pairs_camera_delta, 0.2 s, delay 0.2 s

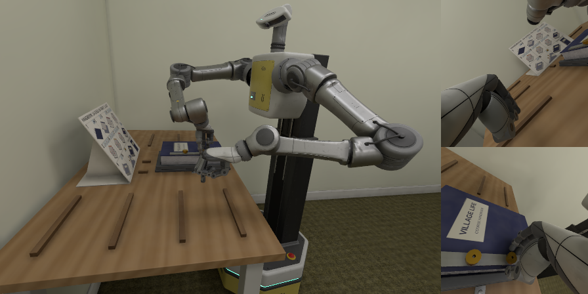R -83 13 1025, -5 95 30, 32 -27 91, 33, tips 15 26 134, 26 75 135, 7 75 135, -11 43 71. L -52 104 695, -43 85 30, 90 42 8, 0, tips 22 -47 87, 19 -52 134, 6 -47 80, -11 -43 72. Base. Camera 1180, 6 -95 -31

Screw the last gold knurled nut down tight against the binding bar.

R: position x=-1 y=-1 z=+1 rotation rx=+2.8 ry=-49.2 rz=-15.4 grip=+1 thumb thumb_x=+0 thumb_y=+0 thumb_z=+0 index index_x=+0 index_y=+0 index_z=+0 middle middle_x=+0 middle_y=+0 middle_z=+0 ring ring_x=+0 ring_y=+0 ring_z=+0 | L: position x=+0 y=+0 z=+0 thumb thumb_x=+0 thumb_y=+0 thumb_z=+0 index index_x=+0 index_y=+0 index_z=+0 middle middle_x=+0 middle_y=+1 middle_z=+1 ring ring_x=+0 ring_y=+0 ring_z=+0
